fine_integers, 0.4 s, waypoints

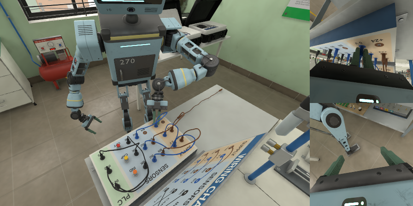R 75 -374 481, 27 63 -73, 90 -44 -5, 110. L 487 23 898, 64 -24 -73, 35 94 0, 12. Base. Camera 952 -153 1512, -69 24 -69, 31 95 3
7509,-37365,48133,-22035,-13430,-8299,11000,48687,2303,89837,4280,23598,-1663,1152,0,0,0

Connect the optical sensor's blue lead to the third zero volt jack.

7490,-37374,48126,-22036,-13430,-8294,11000,48665,2311,89932,4283,23606,-1644,2852,-1,8,1
